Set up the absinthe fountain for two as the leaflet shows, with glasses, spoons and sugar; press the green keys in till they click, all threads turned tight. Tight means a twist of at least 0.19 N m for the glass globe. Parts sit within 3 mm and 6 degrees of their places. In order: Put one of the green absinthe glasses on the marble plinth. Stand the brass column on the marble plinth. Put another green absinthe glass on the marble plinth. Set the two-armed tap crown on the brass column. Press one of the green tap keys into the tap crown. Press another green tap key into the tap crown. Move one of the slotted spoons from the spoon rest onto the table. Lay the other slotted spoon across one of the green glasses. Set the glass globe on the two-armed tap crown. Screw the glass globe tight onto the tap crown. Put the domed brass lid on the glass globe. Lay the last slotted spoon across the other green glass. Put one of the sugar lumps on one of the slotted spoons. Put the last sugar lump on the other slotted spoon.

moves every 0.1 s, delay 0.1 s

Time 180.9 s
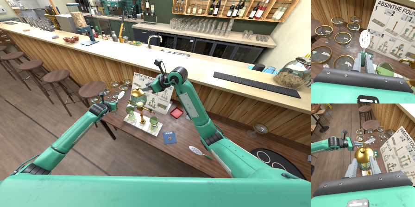C549 R489598364428558537546500589036e575631299 L425656389519552584597500478012e375631261

R545510475e534511477 L517514456500509500500e484493473
R545512474499499499500e536512474 L518514456500511500500e487494473
R544513474499499499500e535510472 L517514458500512500500e489494475
R545514474499499499500e535509467 L515512464500511500500e490493480
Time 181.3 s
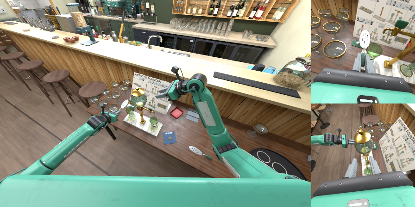C549 R508602354428560536544500590036e589636289 L432662370531552580593500464012e369629247

R545516474e535508463 L512509472500510500500e494495485
R543517474500499499500e535507461 L506505484e498498492
R542518474e533505458 L503501494500502500500e500500498
R543518475499500499500e532503454 L501499499
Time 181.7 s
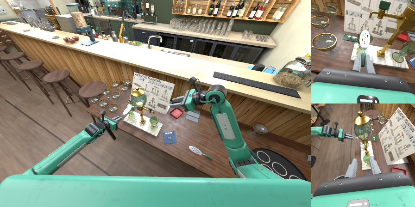C549 R527609343429561535543500590036e605640273 L436666360540552576589500454012e365627240

R543520474e530501451
R541521474
R540522474500501500500
R538522475
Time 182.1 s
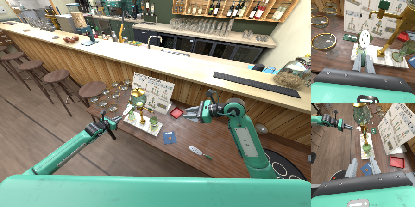C549 R545618332429562534544500590036e618641251 L436666360540552576588500453012e365627240

R538524476499501499500e514495446
R539526476e508494447
R538528476e505493447
R536529477500501500500e501493450
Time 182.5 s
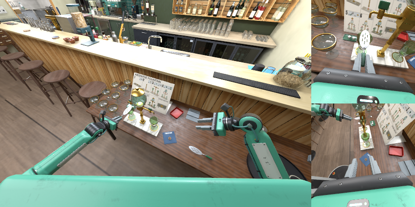C549 R562629321430562535545500589036e624639226 L436666361540552576588500453012e365627240

R535531478e497493453
R534532478500502499500e494493458
R534535479e491494461
R531536480500502500500e489495467
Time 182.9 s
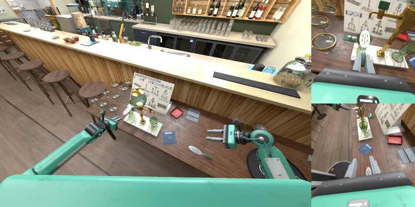C549 R577643312431563536547500588036e623635205 L436666361540552576588500453012e365627240

R529537481e489496472
R528539482500502499500e489497477
R527541483500502499500e489499482
R524543485500502500500e488501487
